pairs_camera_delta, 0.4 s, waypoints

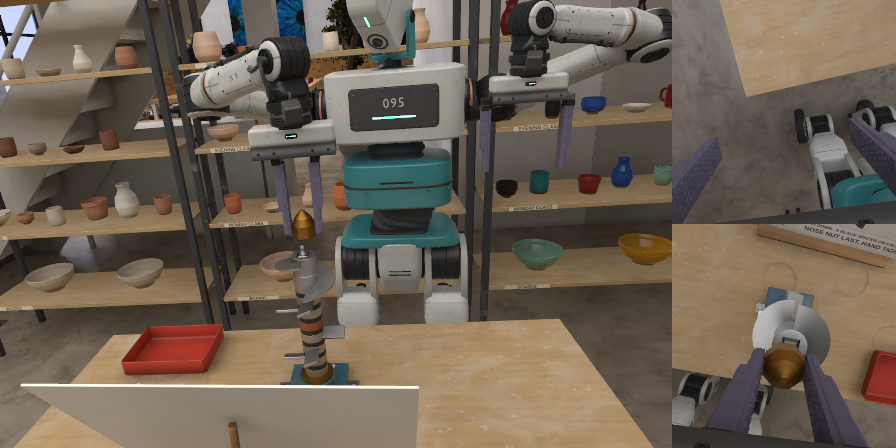R -54 2 741, 8 93 35, -100 7 4, 39. L 365 -119 880, 8 93 35, -99 3 16, 128. Base. Camera 587, -8 -93 -35

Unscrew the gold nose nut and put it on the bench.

R: position x=+43 y=+9 z=+50 rotation rx=+0.3 ry=+3.2 rz=+1.2 grip=-9 | L: position x=+0 y=+0 z=+0 | base forward=+0 left=+0 turn_left=+0.0
